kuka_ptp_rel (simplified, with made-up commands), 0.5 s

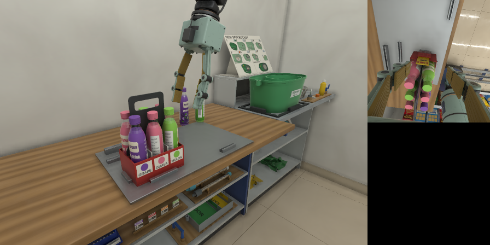R joints 68 39 79 7 79 -160, 365 -710 228, 1 31 -95, -100 0 -1, 100. Torso joints 21. Camera -124 -317 383, 74 -57 -35, -62 -79 -3

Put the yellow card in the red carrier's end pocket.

PTP_REL {A1 6.03, A2 -2.60, A3 -3.74, A4 -1.68, A5 8.08, A6 -4.71}
